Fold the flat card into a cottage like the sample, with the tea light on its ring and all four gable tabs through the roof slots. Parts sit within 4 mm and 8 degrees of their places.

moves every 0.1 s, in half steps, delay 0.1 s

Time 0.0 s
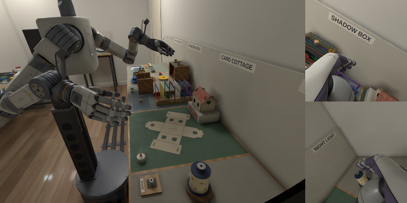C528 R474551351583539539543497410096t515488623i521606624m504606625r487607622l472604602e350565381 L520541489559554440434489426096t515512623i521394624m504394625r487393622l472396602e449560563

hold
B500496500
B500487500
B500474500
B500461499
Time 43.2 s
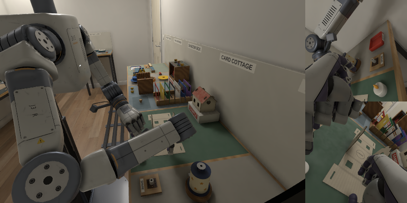C528 R511615368499600508489492599027t516518606i516576608m506543575r490540566l479539560e451563294 L479601366534592478454536581050t515498625i515410626m506456574r490460566l478461560e428592471

L516546469535492524500t500490500i500510500e564476432
R502502498 L516550469535492524500t500495500i500506500e581462442
L515560475531494520500t500496500i500504500e576458458
L511568483523496515500e563462473
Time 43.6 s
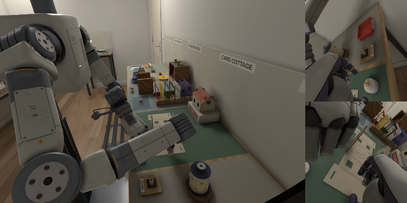C528 R511615367499600508489492599027t516518606i516576608m506543575r490540566l479539560e451563294 L482611361520598501446510584035t515488624i515420625m506456574r490460566l478461560e438588460

L506554492512496507500t500497500e541474488
L502532498i500503500e524484499
L500512500t500494500i500508500m500500498r500500498l500500498
L500504500t500499500i500502500m500501500r500499500l501500500
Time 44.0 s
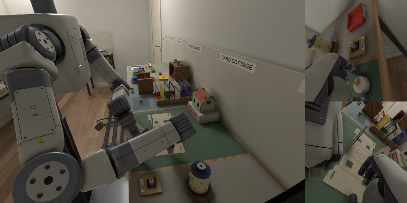C528 R511615368499600508489492599027t516518606i516576608m506543575r490540566l479539560e451563294 L483619360515598510444500583031t515485624i515422625m506456574r490460566l478461560e448582456

Li500497500m500500501r500500501
Lm500500501r500500501l500500501
hold
hold
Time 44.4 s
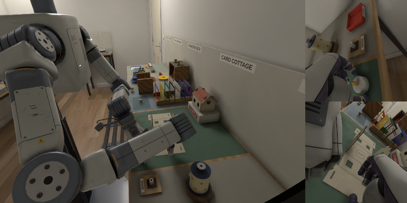C528 R511615368499600508489492599027t516518606i516576608m506543575r490540566l479539560e451563294 L483620360515598509444501583030t515484624i515422625m506457574r490460566l479461560e448582457

hold
L498500500
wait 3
L500500500502500498500t500487500i500512500e510494499
Le516490499
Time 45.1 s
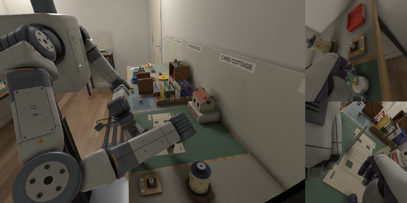C528 R511615368499600508489492599027t516518606i516576608m506543575r490540566l479539560e451563294 L482620360515598509444501583030t515484624i515422625m506457574r490460566l478461560e448582457

Lt500492500i500508500e518488501
L500500500500500502500t500497499i500503499m500500499r500500499
L500500500t501493498i501508498m500500497r500500497l501500498e512492501
L500492500502500500500t501490497i501510497
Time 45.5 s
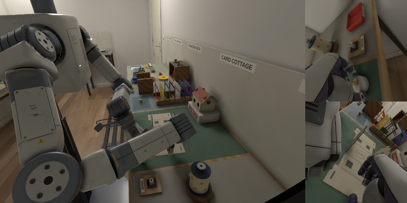C528 R511615368499600508489492599027t516518606i516576608m506543575r490540566l479539560e451563294 L482620360515598510444500583018t515476625i515430626m506457574r490460566l478461560e451580457

L500452500500500498500m500500497r500500497l501499497e532474500
L500408500498502502500t500489498i501511498m500500497r500500497e554454503
L504384506m500500497r500500497l501500498e574432506
L511384515500504502500m500500497r500500497l500500498e581418514
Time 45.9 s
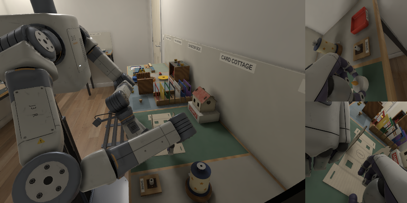C528 R511615368499600508489492599027t516518606i516576608m506543575r490540566l479539560e451563294 L482611360515598510444500583017t515475624i515431625m506457570r490460562l479460556e456575458

L526408545500512500500m500500497r500500497l500500498e581408552
L542438576500522500500e561422591
L555466599500528502500m500500497r500499498l500499498e532444616
L560480607500530502500e510458620
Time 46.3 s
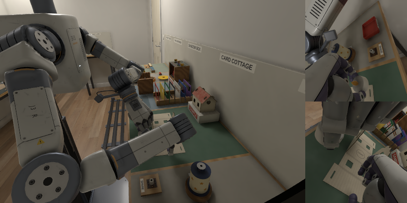C528 R511615367499600508489491599027t516518606i516576608m506543575r490540566l479539560e451563294 L487593367516598508451500587017t515475624i515431625m506457566r491460559l479460554e471559467

L562488609500530500500
L560494607500530500500m500499498r499499498l500499498
L560494605500530500500
L560494601500528500500
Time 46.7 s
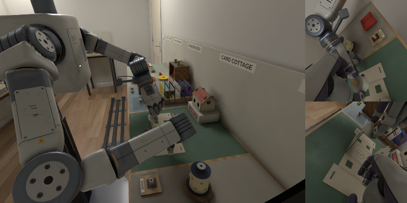C528 R511615368499600508489492599027t516518606i516576608m506543575r490540566l479539560e451563294 L499590389517598505470500595017t515475624i515431625m506456564r490459557l479459552e471551490

L544494576500520500500m500499500r500498499
L527498547500512502500
L509500518
L504500506502502500500
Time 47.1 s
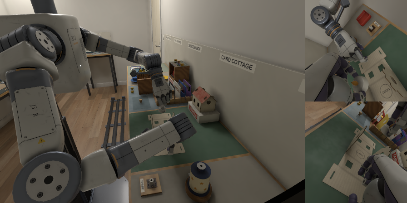C528 R511615368499600508489492599027t516518606i516576608m506543575r490540566l479539560e451563294 L507589404517598502484501599017t515475624i515431625m506455563r490457556l478458551e468546503

hold
hold
hold
hold
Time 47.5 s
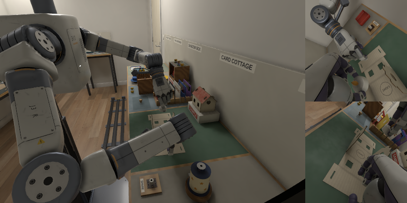C528 R511615368499600508489492599027t516518606i516576608m506543575r490540566l479539560e451563294 L508589405517598503485500599017t515475624i515431625m506455563r490457555l478458551e468545504

L500538500
L500576500
L498600500
L500600500
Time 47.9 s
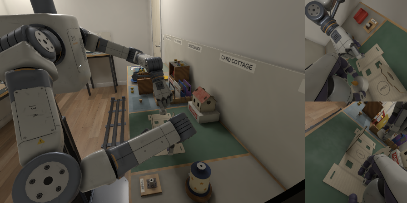C528 R511615368499600508489492599027t516518606i516576608m506543575r490540566l479539560e451563294 L508593405517598503485500599017t515475624i515431625m506455563r490457555l478458551e467549503

L500600500
L500594500e483534487
L500564500
L500534500
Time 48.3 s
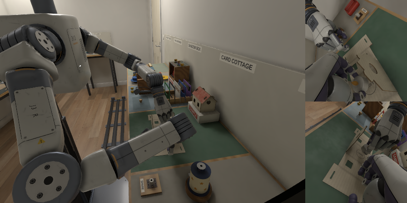C528 R511615368499600508489492599027t516518606i516576608m506543575r490540566l479539560e451563294 L508615405517598503485500599017t515475624i515431625m506455563r490457555l478458551e463557501

hold
hold
hold
L500500502
Lt501494499i501504500
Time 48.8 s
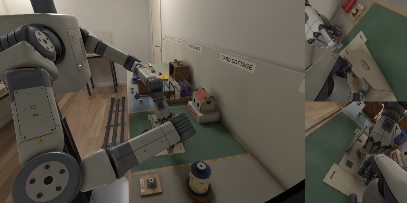C528 R511615368499600508489492599027t516518606i516576608m506543575r490540566l479539560e451563294 L508619405517598503485500599017t515475624i515431625m506455563r490457555l478458551e462558500

L500500500t500507502i500491502m500501503r500501502
Lt500522502i499475501m500502507r500502504l501501502
Lt500529500i500470499m500500507r500502507l501502505
Lt500529497i501478497m500500506r500502508l500501505
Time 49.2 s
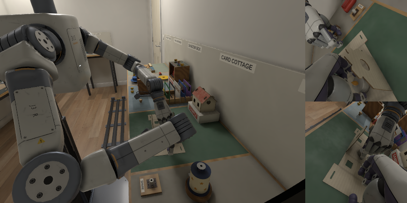C528 R511615368499600508489492599027t516518606i516576608m506543575r490540566l479539560e451563294 L508619405517598503485500599030t515483626i514420628m506456566r490458557l478459551e462558500

Li501487497m500500505r500501505l500501503
Lr500501503l500500502
Lr500500502l500500502
Ll500500502
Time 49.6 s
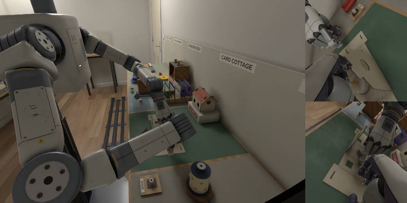C528 R511615368499600508489492599027t516518606i516576608m506543575r490540566l479539560e451563294 L508619405517598503485500599070t515511623i515395624m506456573r490460565l479460556e462558500

L500498500t500492501i500508501l500501503
R500504500 L500484500t500486501i500509501
R500508502 L500468502t500492501i500508501
R498512502 L498454504500504508500t500495500i500507500
R498512502 L495450512503506514500t500496500i500507501l501500500
